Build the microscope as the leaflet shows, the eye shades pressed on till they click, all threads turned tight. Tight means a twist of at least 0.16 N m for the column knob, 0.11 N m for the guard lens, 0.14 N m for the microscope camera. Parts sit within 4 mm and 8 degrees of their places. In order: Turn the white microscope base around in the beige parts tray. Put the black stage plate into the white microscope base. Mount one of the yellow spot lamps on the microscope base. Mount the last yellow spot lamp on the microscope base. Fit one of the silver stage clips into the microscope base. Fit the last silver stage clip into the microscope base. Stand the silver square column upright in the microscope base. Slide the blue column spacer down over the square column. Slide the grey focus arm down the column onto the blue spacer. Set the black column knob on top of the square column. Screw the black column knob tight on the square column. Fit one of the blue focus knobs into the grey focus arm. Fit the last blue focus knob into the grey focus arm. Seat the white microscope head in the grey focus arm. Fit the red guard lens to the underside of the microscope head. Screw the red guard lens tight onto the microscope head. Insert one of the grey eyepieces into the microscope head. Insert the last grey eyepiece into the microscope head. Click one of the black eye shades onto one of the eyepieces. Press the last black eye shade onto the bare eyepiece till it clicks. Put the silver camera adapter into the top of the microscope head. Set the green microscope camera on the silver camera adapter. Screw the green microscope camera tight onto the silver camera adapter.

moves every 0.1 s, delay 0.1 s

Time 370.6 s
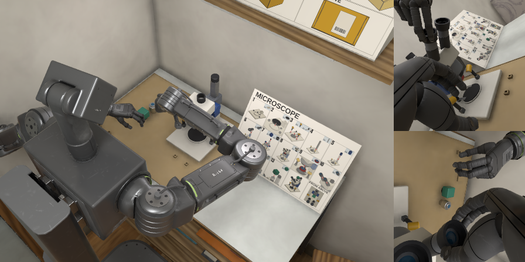C552 R479750476544568559410536526034t513516604i520562606m504562605r491536547l482535542e534719397 L442777478543590500410543501038t512486605i520435605m505435605r492466555l482468550e340751441

Rt501523494i499488497
R502502501t503537485i498481494m500482493r500500501l500500501
R503504502t506547475i497474490m500476489
R504505503t506548474m500476489r500501500
R505505504t506549473i497473490m499474489
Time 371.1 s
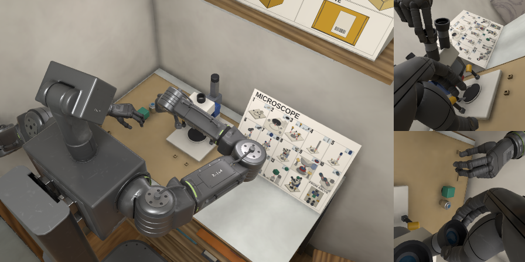C552 R479751476544568559410536526032t513516604i520561605m506562604r491536548l482535543e534719397 L442777478543590500410543501038t512486605i520435605m505435605r492466555l482468550e340751442

R505506504l500500499
R506506505
R506507505
R506507505
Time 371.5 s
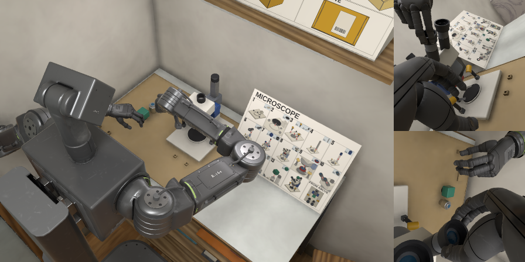C552 R479751477544567559410536526032t513517604i521560605m506562604r491536547l481535543e534719397 L441776478543590500410543501038t512486605i520435605m505435605r492466555l482468550e340751442

R507508505
R507508506
hold
R508508506
R508508506
hold
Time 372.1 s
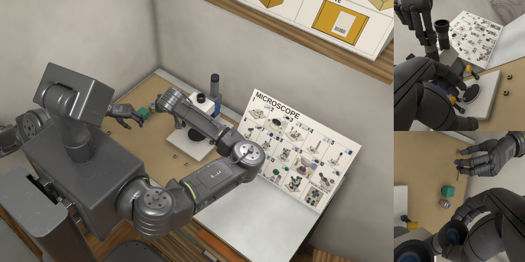C552 R479751477544567559410536526032t512517604i521560605m506562604r491536547l481535542e534719397 L441776477543590500410543501038t512486605i520435605m505435605r492466555l482468550e340751442

hold
R508508506
R509510507
R509511508
